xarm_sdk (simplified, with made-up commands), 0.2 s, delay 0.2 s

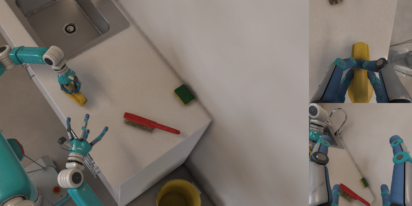R 415 -151 387, 74 66 -7, 66 -75 -4, 126, tips 0 -73 123, 72 0 123, 0 72 123, -72 0 123. L 497 111 126, 10 -52 -85, -56 -74 38, 16, tips 0 6 119, 7 0 119, 0 -24 122, -24 0 123. Camera 222 -621 1775, 30 26 -92, 80 -59 9
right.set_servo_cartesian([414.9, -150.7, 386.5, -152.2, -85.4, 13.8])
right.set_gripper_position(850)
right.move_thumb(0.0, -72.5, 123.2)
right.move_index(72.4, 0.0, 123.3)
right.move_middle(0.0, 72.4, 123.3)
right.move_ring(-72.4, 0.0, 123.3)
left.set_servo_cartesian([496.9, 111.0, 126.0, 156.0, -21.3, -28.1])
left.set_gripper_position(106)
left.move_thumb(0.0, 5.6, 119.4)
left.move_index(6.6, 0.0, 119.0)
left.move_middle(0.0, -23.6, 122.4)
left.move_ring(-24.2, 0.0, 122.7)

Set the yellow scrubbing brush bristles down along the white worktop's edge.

right.set_servo_cartesian([414.9, -150.6, 386.6, -152.4, -85.5, 14.0])
left.set_servo_cartesian([472.4, 113.4, 120.0, 155.9, -21.2, -35.0])
left.set_gripper_position(0)
left.move_thumb(0.0, -1.9, 114.9)
left.move_index(-5.9, 0.0, 111.5)
left.move_middle(0.0, -3.0, 112.9)
left.move_ring(-2.7, 0.0, 113.2)
